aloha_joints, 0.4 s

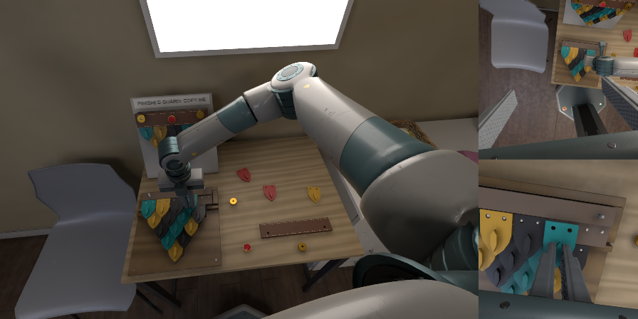R joints 80 13 -114 94 -102 65 -80, 548 -10 70, 0 0 -100, -26 -96 0, 9. L joints 143 20 -124 71 -42 98 -141, 611 171 690, 0 0 -100, 0 -100 0, 128. Torso joints 828. Base. Head -21 50. Camera 129 -27 768, 59 -24 -77, -37 -93 0
[2.491, 0.349, -2.162, 1.234, -0.724, 1.711, -2.460, 1.00, 1.402, 0.233, -1.986, 1.635, -1.788, 1.134, -1.389, 0.07, 0.828, 0.000, 0.000, 0.000, -0.375, 0.873]

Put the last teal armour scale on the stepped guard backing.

[2.491, 0.349, -2.162, 1.234, -0.724, 1.711, -2.460, 1.00, 1.398, 0.235, -1.988, 1.631, -1.791, 1.130, -1.393, 0.00, 0.828, 0.000, 0.000, 0.000, -0.375, 0.872]
